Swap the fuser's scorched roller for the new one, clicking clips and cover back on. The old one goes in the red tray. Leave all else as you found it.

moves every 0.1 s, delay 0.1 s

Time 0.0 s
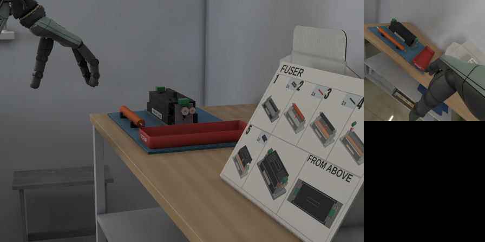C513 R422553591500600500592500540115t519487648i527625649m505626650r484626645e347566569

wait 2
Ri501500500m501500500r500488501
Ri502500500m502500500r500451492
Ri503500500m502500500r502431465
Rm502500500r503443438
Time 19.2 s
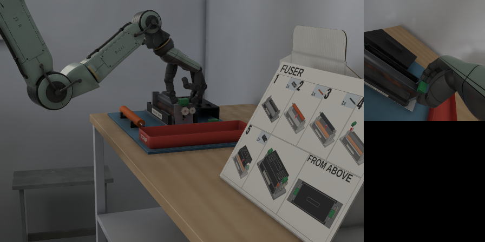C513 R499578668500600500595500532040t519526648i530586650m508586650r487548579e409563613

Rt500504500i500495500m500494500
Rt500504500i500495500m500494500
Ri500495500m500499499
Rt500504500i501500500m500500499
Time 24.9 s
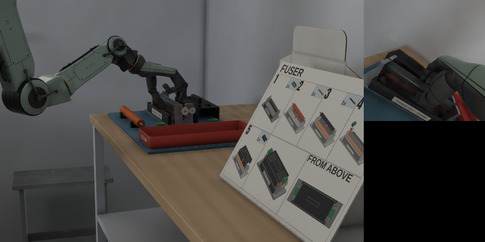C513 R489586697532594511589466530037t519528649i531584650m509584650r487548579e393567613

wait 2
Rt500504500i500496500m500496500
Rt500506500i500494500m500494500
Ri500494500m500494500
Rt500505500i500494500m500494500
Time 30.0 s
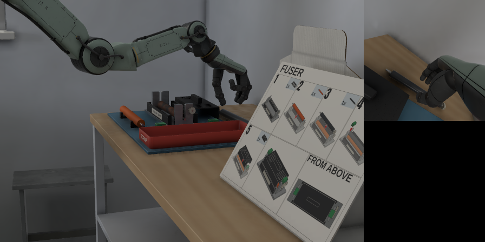C513 R535582693511599504594488531035t520529648i531583650m508584650r486549579e429547629

R461493502503500490500
R452497502503500491500
R448500503
R449502503499500501500
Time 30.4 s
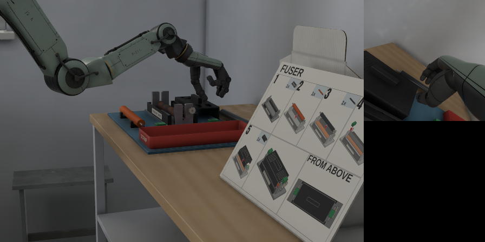C513 R520579694524597508592474530035t520529648i531583650m508583650r487548579e415557624

R451503504497500507500
R453504504496499511500
R461503503496499510500
R471502503497500508500
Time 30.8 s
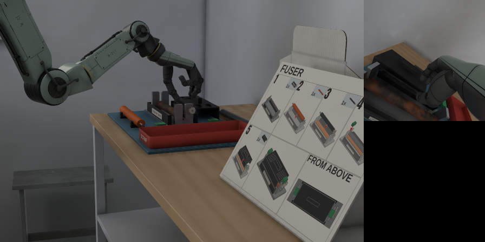C513 R498580696518598506593482531035t520529648i531583650m508583650r487548579e405562622

R484501502498500505500
R495501501
hold
R500500500500500501500
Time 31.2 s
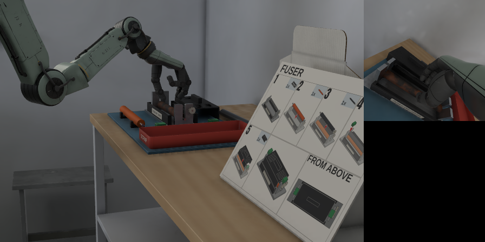C513 R489581697511599503594489532035t520529648i531583650m508583650r487548579e403562622

hold
R500500500i500499500m500498500
R500507501t500503501i500497500m500496500
R500514501t500506500m500497499
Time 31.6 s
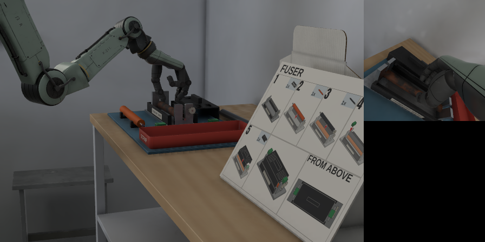C513 R489581697510599503594490532034t520529648i531582650m508582650r487548579e403562622

R500519501t499500500i500499500m500499500
R500520500t500501500i500499500
R500517500
R500512500m500499500
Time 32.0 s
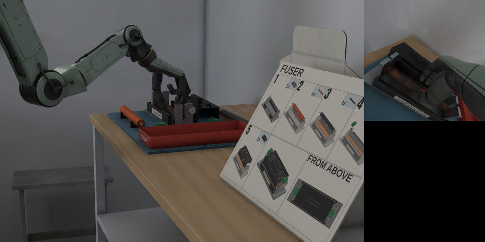C513 R489589697510599503594490532030t519531649i531580650m508580650r487548579e402563621

R500507500
hold
hold
Rt500501500i500499500m500499500
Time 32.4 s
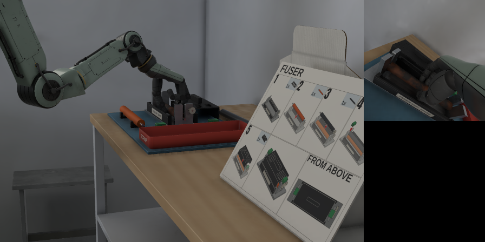C513 R489592697510599503594489532027t520533649i531580650m508579650r487548579e401563620

Rt500504500i500496500m500496500
Rt500505500i500495500m500495500
Rt500499500i500495500m501500500
Rt501510497i499496499m500496498r500500499
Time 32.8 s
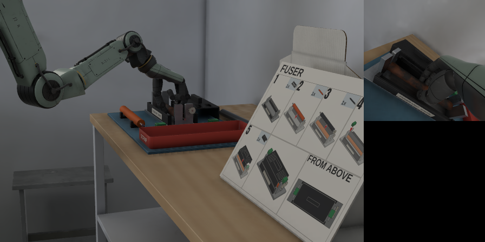C513 R489592697510599503594489532023t520534649i531577650m508576650r487548579e401563620

Rt502524492i498490496m499489495r500500497
Rt504536486i497484494m499483493r500500496
R500490500i498483494m499483493r500500496
R500478499r500500497
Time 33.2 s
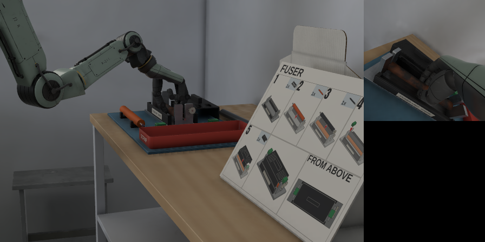C513 R489591697510599503594490532020t520537648i530576650m508576650r487549575e401563620

R500462500r500500497
R500451500r500501497
R501452499m499483492r500501497
R502461497500498501500r500501497
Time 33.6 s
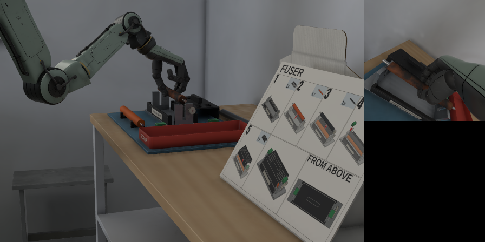C513 R489575697510599504594489532019t520537648i531576650m508576650r487549572e404561624

R504475489499493501500
R507488479499488500500r500501498
R509497472499485501500
R510499469499483501500r500501498
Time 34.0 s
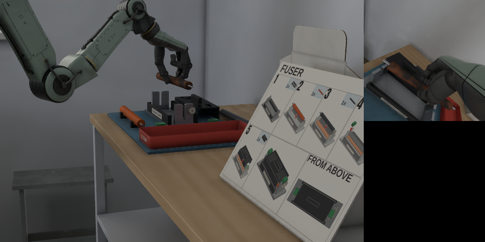C513 R491566690509600504589490544019t520537648i531576650m508576650r487550569e408560624

R511499468500482501500
R511500469500482501500
R511500469499482501500
R511499468499482501500
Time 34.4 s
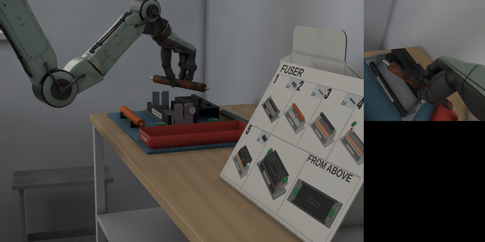C513 R495566676507600505574492567019t520537648i531576650m508576650r487551567e412561615

R511499468499482501500
R511499469499482501500
R511499469499482501500
R510499469499482501500
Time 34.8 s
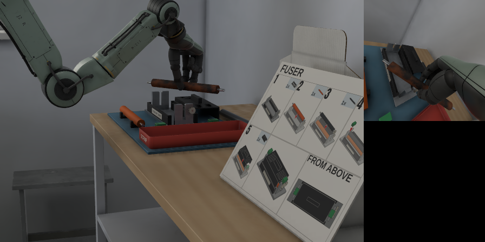C513 R500566662504600505552493585019t520537648i531576650m508576650r487551567e418560608

R510500469499483501500
R511500469499483500500
R511502469499482501500
R511505469499482501500
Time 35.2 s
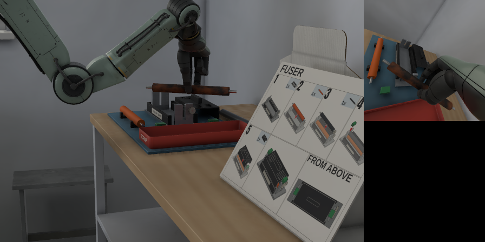C513 R504566648503600505526494596019t520537648i531576650m508576650r487551567e426556602

R511513469499482501500
R510523470498483501500
R508535477499487500500
R505545485499491500500
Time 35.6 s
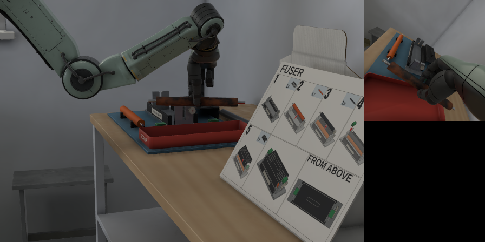C513 R508575634500600504500496600019t520537648i531576650m508576650r487551567e434552596

R502544492499495500500
R501536498
R500524500
R499515500
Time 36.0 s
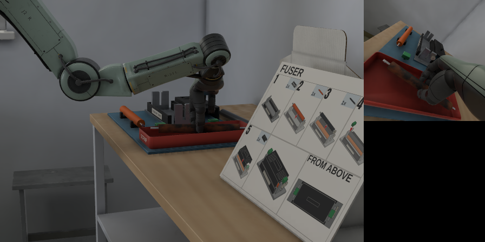C513 R509593631499600504493496600019t520537648i531576650m508576650r487551567e433553595

R499507500
hold
hold
Rt502521493i498490497m500490496
R500499500t500504499i500498499m500498499
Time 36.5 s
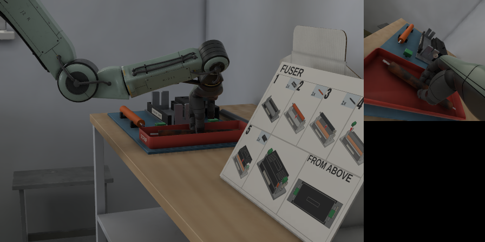C513 R509595631500600504493496600020t520537648i531576650m508576649r487551567e432554595

Rt500499500i500501500m500501500
hold
Ri500501500m500501500
R500497500t500500499i500501500
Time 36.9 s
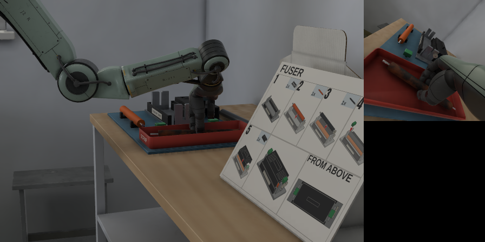C513 R509595631500600504493496600024t520534649i531578650m508577650r487551567e432554595

R499488500t500497500i500504500m500504500
R497478502501502500500t500493500i500506500m500506500r500498505
R491473508503507499500i500504500m500505500r500499506
R484472515505511498500t500497500r500500508
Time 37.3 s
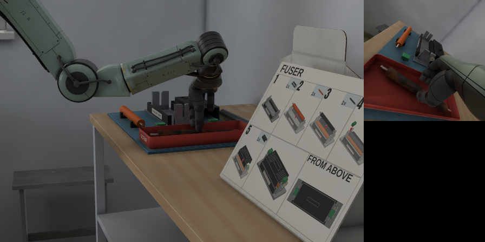C513 R508588632501600505496495600033t520530648i531583650m508583650r487550570e432554595

R479480519506513498500r500499507
R477490521507514498500r500499505
R476497522508515498500r500499503
R476500522507516498500
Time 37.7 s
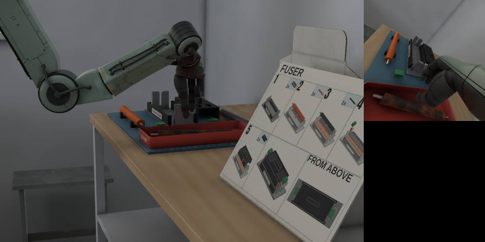C513 R499581641507599513516486598036t519528648i531583650m508584650r487549578e419561596

R476500522507516498500
R476500522507516497500
R476500522506516497500
R475500523505516498500
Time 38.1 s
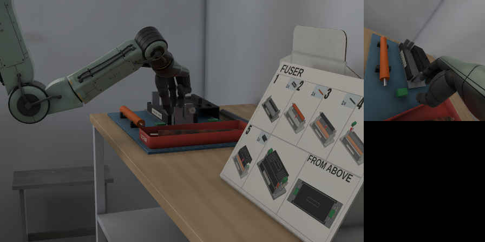C513 R489581652515597520539476589036t520528648i531583650m508584650r487548579e400568596

R475501523504516499500
R475501524504516499500
R475500524503516499500
R475500524502516500500
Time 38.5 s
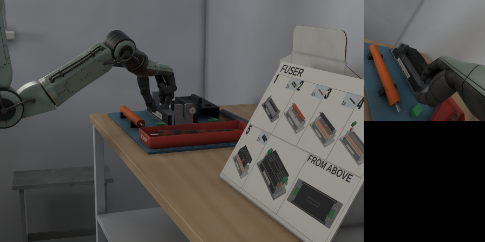C513 R479581663521595521560470574036t520528648i531583650m508584650r487548579e382571595

R476501524502516501500
R477502523501516501500
R478501522500515501500
R478501523500515502500
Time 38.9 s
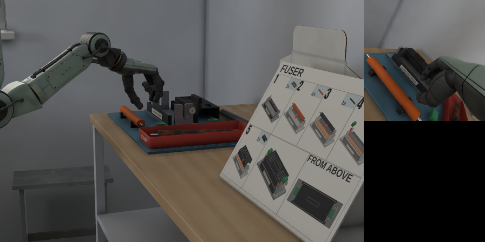C513 R469581673525595516577470557036t520528648i531583650m508584650r487548579e375571592

R478501524500516502500
R478502523500516502500
R482505519500513501500
R487509513500509501500
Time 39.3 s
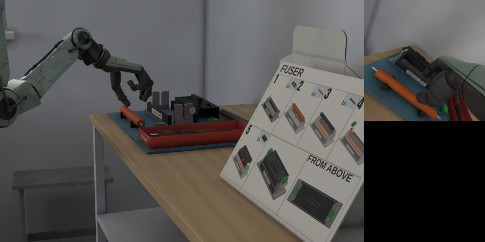C513 R459582683526596510589472536036t520528648i531583650m508584650r487548579e377571595

R493508507500505501500
hold
R500501501
R500500500
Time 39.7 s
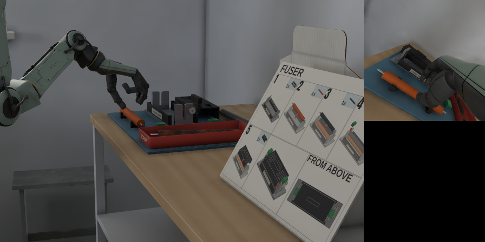C513 R457584686526596508591472530036t520528648i531583650m508584650r487548579e378571597

hold
R500505500
R500512501
R500517500
R500519500
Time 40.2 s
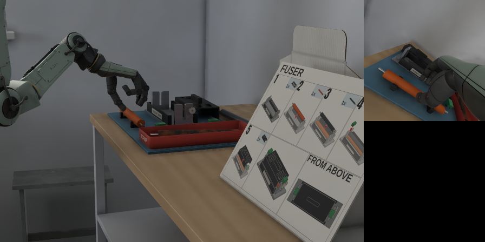C513 R457587686526596508591473531036t520528648i531583650m508584650r487548579e378571597

R500516500501500500500
R500512500
R500507499
hold
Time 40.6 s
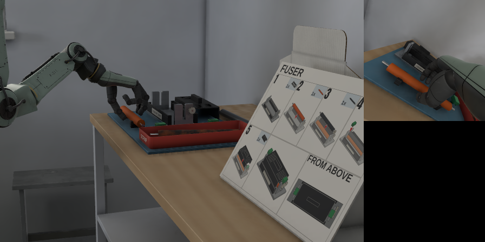C513 R457594686526596509591472530036t520528648i531583650m508584650r487548579e376571595

hold
Rm500499500
Rt500503500i500496500m500496500
Rt500504500i500495500m500495500
Ri500495500m500495500
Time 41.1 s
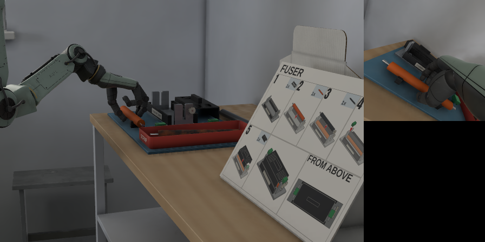C513 R457595686526596509591472530032t520530648i531581650m508581650r487548579e376571594

Rt500503500i500495500m500495500
Rt500503500i500495500m500495500
Rt500503500i499500500m500499500
Rt500501500i499498499m500499499
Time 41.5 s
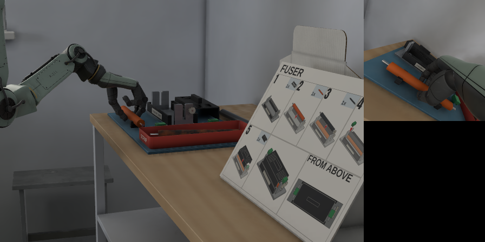C513 R457594686526596509591472530024t520533648i531576650m508576650r487548579e376571594

Rt501514497i499491498m500492497r500500498
Rt502527491i498485495m499486494r500500496
Rt504534487i497482494m499483493
R499493500r500500497
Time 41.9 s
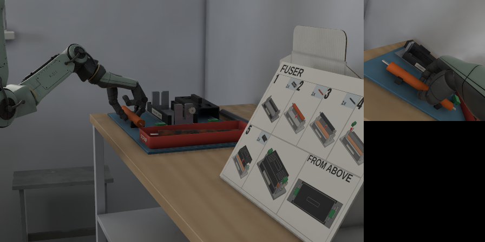C513 R457595686526596509591472530020t520536648i531575650m508575649r487549576e376571594

R500484500t504534487i498481494m499482493r500500497
R502471501i498481493m499482492r500500497
R504460502500500501500r500501497
R513461505499500502500m499483492r500501497
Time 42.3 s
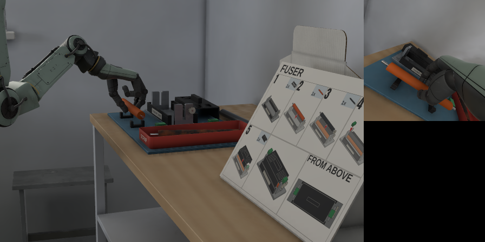C513 R457586686526596509591473530019t520535648i531574650m508574650r487549572e377571596

R526469509498500504500
R537481513498500506500t504535486i497483494r500501497
R543491516498500506500
R544497516498500506500
